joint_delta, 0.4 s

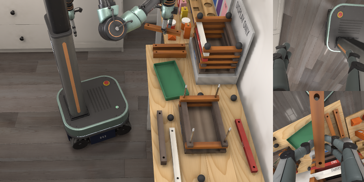R joints -10 37 125 39 -108 -28, 349 -337 1047, 0 0 -100, 66 76 0, 17, tips 0 -16 145, 12 18 147, -12 18 146. L joints -41 8 68 13 -27 84, 0 301 677, 0 0 -100, 0 -100 0, 126, tips 0 75 145, 12 -74 147, -12 -74 147. Torso joints 916. Base. Camera -236 -1410 2044, 24 59 -77, 93 -37 1

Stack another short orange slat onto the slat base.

R499502500502502501485t500528486i500475489m500475489 L499499501498500501500 B484469515
